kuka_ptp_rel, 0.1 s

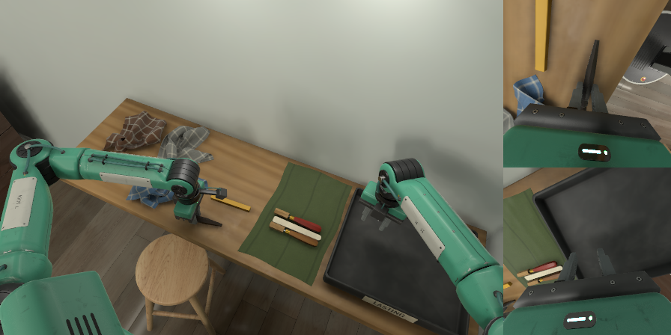R joints 112 41 -117 85 -73 79 -132, 667 -293 106, 0 0 -100, -16 -99 0, 40. L joints 82 46 -88 118 83 -89 -7, 499 176 19, 1 -1 -100, -98 -18 0, 18. Torso joints 574. Base. Camera 133 -191 927, 53 26 -80, 44 -90 0

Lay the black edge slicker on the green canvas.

L: PTP_REL {A1 0.58, A2 -0.17, A3 0.44, A4 0.08, A5 0.75, A6 -0.60, A7 0.20}
L: GRIP(0.0)
